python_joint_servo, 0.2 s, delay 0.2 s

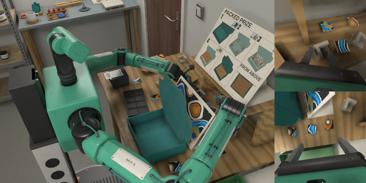R joints 96 65 -84 99 104 -93 -54, 576 -369 175, 1 22 -98, 100 0 1, 110. L joints 69 34 -76 93 47 -55 37, 746 97 34, 63 -32 -71, -45 -89 0, 48. Torso joints 551. Base. Camera 77 -969 1020, 21 76 -62, 94 -33 -7
right.servo_j([1.673, 1.128, -1.472, 1.720, 1.815, -1.616, -0.948])
right.gripper.move(0.110)
left.servo_j([1.197, 0.601, -1.318, 1.631, 0.817, -0.952, 0.650])
left.gripper.move(0.048)
torso.move(0.551)
base.move(0.000, 0.000, 0.000)

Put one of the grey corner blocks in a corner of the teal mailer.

left.servo_j([1.197, 0.601, -1.319, 1.631, 0.819, -0.954, 0.649])
left.gripper.move(0.002)
